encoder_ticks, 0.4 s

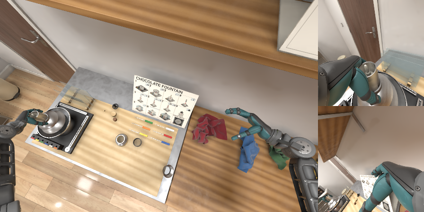R joints -38 37 27 116 117 -56 -4, 357 -309 424, -1 94 -34, 100 1 1, 96, tips 15 -12 123, 21 106 124, 4 106 125, -13 107 122. L joints -8 42 23 66 60 -40 4, 447 685 224, 23 -25 -94, -77 -64 -1, 73, tips 15 -3 124, 23 -90 126, 6 -90 126, -10 -41 64. Torso joints 646. Base. Head 0 68. Camera 217 0 984, 37 0 -93, 0 -100 0
1610,2470,2359,3372,3382,1407,2001,96,15,-12,123,21,106,124,4,106,125,-13,107,122,1961,2529,2305,2799,2734,1589,2096,73,15,-3,124,23,-90,126,6,-90,126,-10,-41,64,646,0,0,2048,2047,2824

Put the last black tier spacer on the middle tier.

1610,2470,2359,3372,3382,1407,2001,96,15,-12,123,21,106,124,4,106,125,-13,107,122,1948,2537,2315,2823,2734,1573,2108,76,15,-1,124,23,-92,126,6,-92,126,-10,-40,65,646,0,0,2048,2045,2824
